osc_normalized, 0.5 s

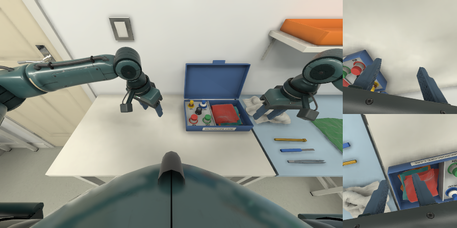R 394 -349 162, 14 1 -99, 0 100 1, 44. L 432 76 157, 18 -15 -97, 55 83 -3, 66. Base. Head 0 48. Camera 108 0 491, 67 0 -74, 0 -100 0

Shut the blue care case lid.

[0.000, 0.000, 0.000, 0.000, 0.000, 0.000, 0.19, -0.065, 0.383, 0.087, 0.035, 0.068, 0.192, -0.28, 0.000, 0.000, 0.000, 0.000, 0.000]
